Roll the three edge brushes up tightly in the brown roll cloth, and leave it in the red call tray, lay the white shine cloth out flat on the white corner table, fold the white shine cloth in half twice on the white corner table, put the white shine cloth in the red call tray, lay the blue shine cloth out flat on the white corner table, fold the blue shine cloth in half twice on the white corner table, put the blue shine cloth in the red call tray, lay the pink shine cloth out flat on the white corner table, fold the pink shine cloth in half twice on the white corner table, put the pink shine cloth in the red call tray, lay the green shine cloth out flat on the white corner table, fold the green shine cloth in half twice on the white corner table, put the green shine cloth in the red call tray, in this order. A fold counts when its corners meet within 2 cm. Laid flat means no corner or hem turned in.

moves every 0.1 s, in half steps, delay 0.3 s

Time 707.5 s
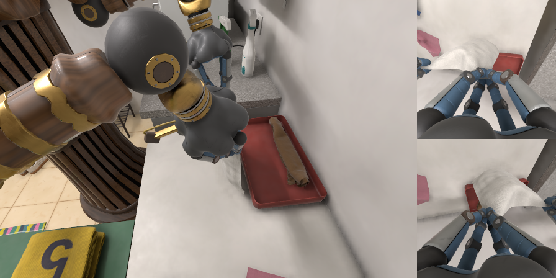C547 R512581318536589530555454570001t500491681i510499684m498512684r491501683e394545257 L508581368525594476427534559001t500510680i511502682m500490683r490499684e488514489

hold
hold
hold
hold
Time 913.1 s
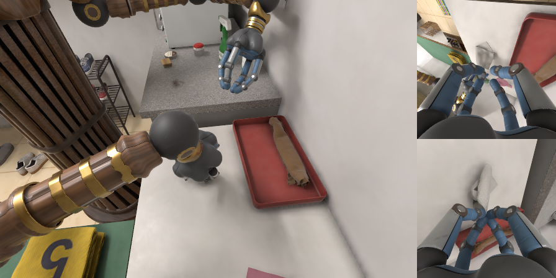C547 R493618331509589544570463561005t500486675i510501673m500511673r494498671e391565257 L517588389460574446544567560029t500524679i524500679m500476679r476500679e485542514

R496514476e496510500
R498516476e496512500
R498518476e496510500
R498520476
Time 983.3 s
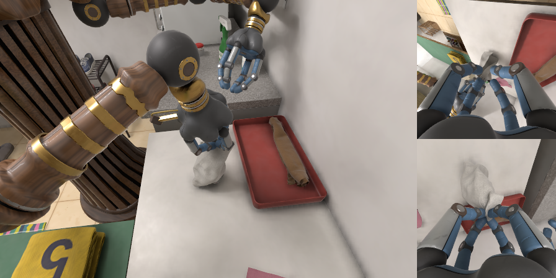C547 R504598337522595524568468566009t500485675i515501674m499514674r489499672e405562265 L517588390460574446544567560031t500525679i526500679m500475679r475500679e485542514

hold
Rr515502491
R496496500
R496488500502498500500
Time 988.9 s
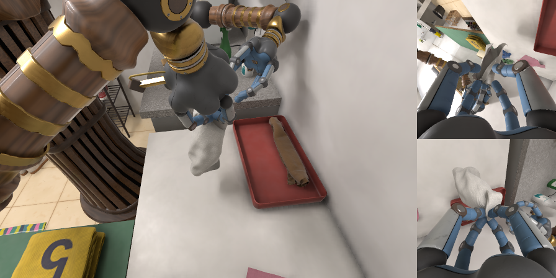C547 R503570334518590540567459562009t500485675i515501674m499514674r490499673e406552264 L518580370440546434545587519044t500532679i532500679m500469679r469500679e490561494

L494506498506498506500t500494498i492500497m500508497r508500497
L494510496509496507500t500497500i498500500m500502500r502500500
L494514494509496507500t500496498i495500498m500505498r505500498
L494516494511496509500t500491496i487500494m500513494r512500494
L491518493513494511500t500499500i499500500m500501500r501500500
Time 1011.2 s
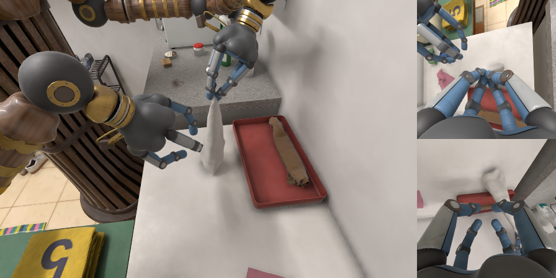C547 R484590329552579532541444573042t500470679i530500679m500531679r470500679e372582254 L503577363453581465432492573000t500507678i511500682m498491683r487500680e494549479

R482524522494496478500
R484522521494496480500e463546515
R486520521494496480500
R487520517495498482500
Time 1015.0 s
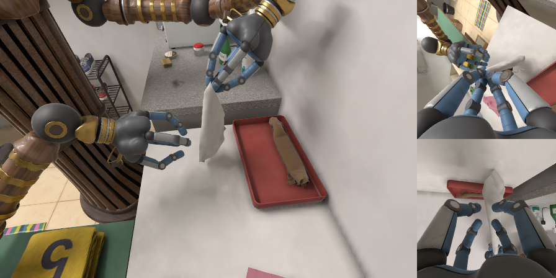C547 R477602339576557529513442581042t500469679i531500679m500531679r470500679e349610265 L504568362436571471506542590000t500507678i511499681m498491683r487500681e494550465

L498496502477522494500
L496498502477522494500e499506492
L496498504477524492500e500494496
L498496504477524492500e498488500
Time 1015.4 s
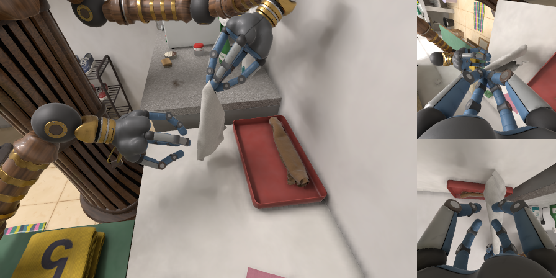C547 R477601339576557529513442581042t500469679i531500679m500531679r470500679e349610265 L504567362434570471525556579000t500507678i511499681m498491683r487500681e494550464

L498496504475522492500
L500498502475522492500
L500500502477522492500
L498498502477522492500e499506490
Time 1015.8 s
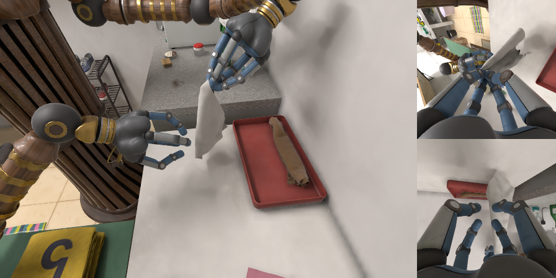C547 R477601339576557529513442581042t500469679i531500679m500531679r470500679e349610265 L504566362433568471541567562000t500507678i511499681m497491683r487500681e494549465

L496498504477522492500
L496498504477522492500e502494494
L498498502479520492500e500486500
L500498502479518492500
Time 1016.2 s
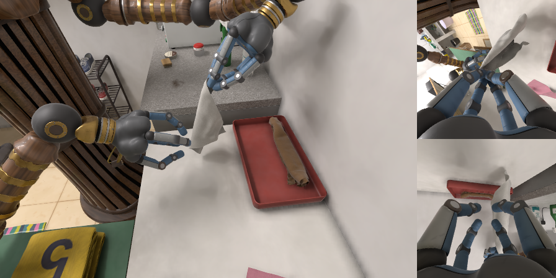C547 R477602339576557529513442581042t500469679i531500679m500531679r470500679e349610265 L504566362432567470554573541000t500507678i511499681m497491683r487501681e494551464

L498498504479520492500
L498498504479520490500
L498498502479520490500e499502492
L496498502479520492500
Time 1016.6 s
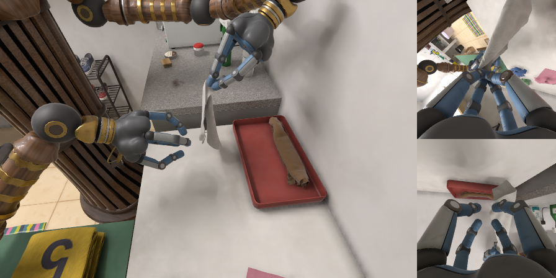C547 R477601339576557529513442581042t500469679i531500679m500531679r470500679e349610265 L504566362432567470564574520000t500507678i511499681m497491683r487501681e494551464

L496498502477520492500e502494496
L498500502477522490500e500488500
L500498504479520490500
L498498504479518492500
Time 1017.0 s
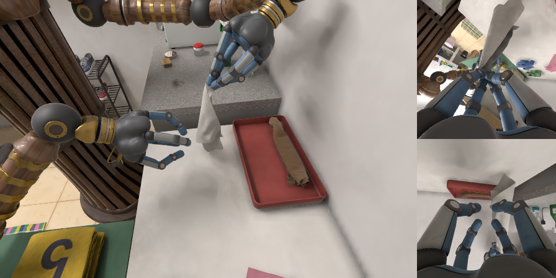C547 R477602339576557529513442581042t500469679i531500679m500531679r470500679e349610265 L504566362432567470571571497000t500507678i511499681m497491683r487501681e494551465

L498500504481518491500
L498498502483518491500e499500490
L496498502485516493500
L498498502488512495500
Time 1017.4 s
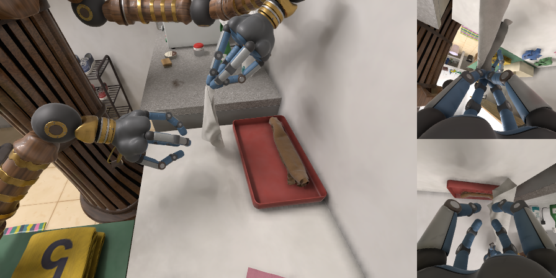C547 R477602339576557529513442581042t500469679i531500679m500531679r470500679e349610265 L504566362432567469573563475000t500507678i511499681m497491683r487501681e494552465

L498498502490510495500e500496494
L498498504492508497500
hold
Le500494498
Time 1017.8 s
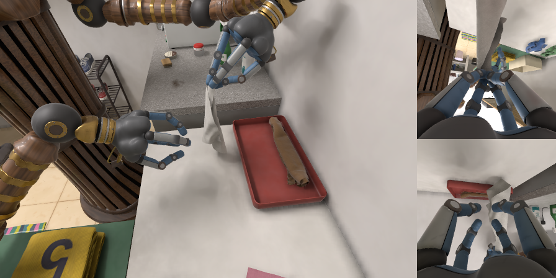C547 R477601339576557529513442581042t500469679i531500679m500531679r470500679e349610265 L504566362432567470573556461000t500507678i511499681m497491683r487501681e494551464

L498498502
hold
hold
hold
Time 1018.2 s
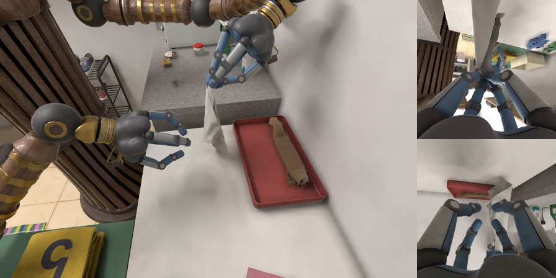C547 R477602339576557529513442581042t500469679i531500679m500531679r470500679e349610265 L504566362432567470572555458000t500507678i511499681m497491683r487501681e494550465

hold
L498498504
hold
hold
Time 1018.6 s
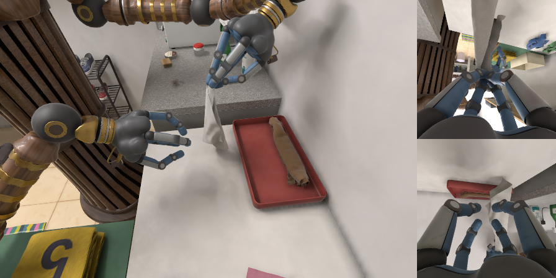C547 R477601339576557529513442581042t500469679i531500679m500531679r470500679e349610265 L504566362432567470572555458000t500507678i511499681m497491683r487501681e494550465

hold
hold
hold
hold
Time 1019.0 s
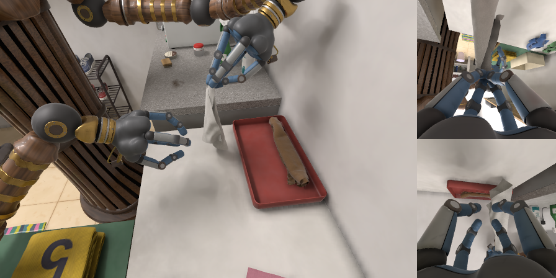C547 R477602339576557529513442581042t500469679i531500679m500531679r470500679e349610265 L504566362432567470572555458000t500507678i511499681m497491683r487501681e494550465

hold
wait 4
R502498498502498502500t500501500i499500500m500499500 L496498504496504498500
R505498492506496506500 L494498504494506496500
R507498485509492509500 L494500502494506496500
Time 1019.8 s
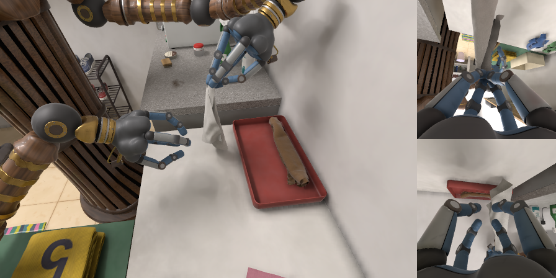C547 R477602339576557529513442581042t500469679i531500679m500531679r470500679e349610265 L504566362432567470572555458000t500507678i511499681m497491683r487501681e494550465

R507498483511492511500 L494500500492508497500
R509498481513490511500 L492498501490510497500
R510498479515488513500 L490498503490510495500
R512498477515488515500 L490500503488512495500
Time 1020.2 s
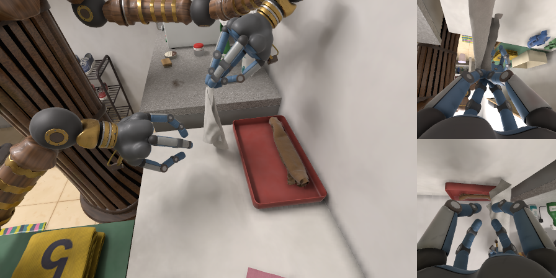C547 R478602337571560536513438577040t500470679i530500679m500530679r470500679e349606262 L503566362432567470571550451000t500507678i511499681m497491683r487501681e494551465

R512498477515488515500 L490498503488512495500
R512498477515486517500 L490498503488512495500
R514496479517486517500 L490498503486514495500
R515498481517488517500 L488498503486514495500
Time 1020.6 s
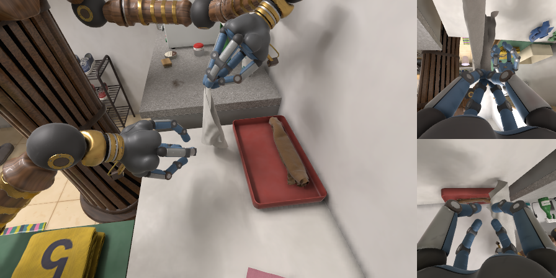C547 R481602332561562550513431571040t500470679i530500679m500530679r470500679e351602260 L502566362432567470568543441000t500507678i511499681m497491683r487501681e494553465

R515500481516488519500e540474493 L488500501488512495500
R515498485514488519500 L490498503488512495500
R515496489514488519500 L492498503488512495500
R513498493512488519500 L492498503490510495500
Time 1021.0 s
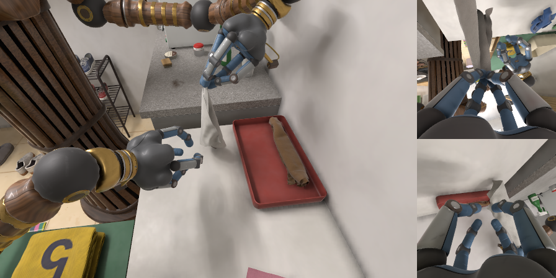C547 R484602327546562563517424563040t500470679i530500679m500530679r470500679e358597258 L500566362432567470564534431000t500506678i511499681m497491683r487501681e493556465

R514498495509488517500 L492498503492510495500e500496496
R514500501507490517500 L492498503492508497500
R515500507508490519500 L492498503492506499500
R517502509508490521500 L494498504494504498500
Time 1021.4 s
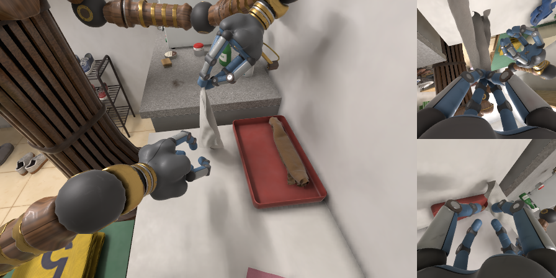C547 R487601325531561573522421557040t500470679i530500679m500530679r470500679e367592258 L498566362432567470559526423000t500506678i511498681m497491683r487501681e493556465

R521504508508490521500 L496500504496504498500
R521506510508488521500e567474515 L498500502
R521506512508488523500e570472519
R523506514508488523500e572476524
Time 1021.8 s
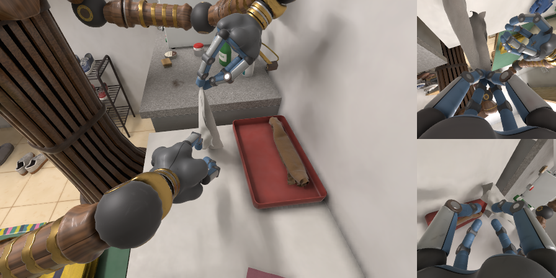C547 R490602326515560578531422554040t500470679i530500679m500530679r470500679e379588259 L497566362432567470556521420000t500506678i511498681m497491683r487501681e493557466

R523506516508488521500e572480528
R521506516508488521500e571482532
R519508517506490520500e567484535
R519508517505490518500e563482535
